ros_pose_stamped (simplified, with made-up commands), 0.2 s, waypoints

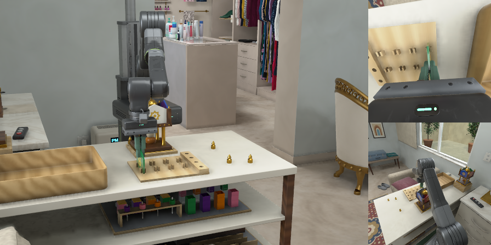R 685 -287 67, 0 0 -100, -13 -99 0, 4. Base. Camera 2105 -822 564, -87 43 -25, 44 90 0
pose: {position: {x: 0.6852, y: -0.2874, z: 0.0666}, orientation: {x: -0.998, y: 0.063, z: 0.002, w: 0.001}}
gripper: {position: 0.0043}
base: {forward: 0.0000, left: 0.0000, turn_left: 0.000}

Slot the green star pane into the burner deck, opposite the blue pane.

pose: {position: {x: 0.6853, y: -0.2874, z: 0.0809}, orientation: {x: -0.998, y: 0.063, z: 0.001, w: 0.001}}
gripper: {position: 0.0003}
base: {forward: -0.0001, left: 0.0000, turn_left: 0.000}
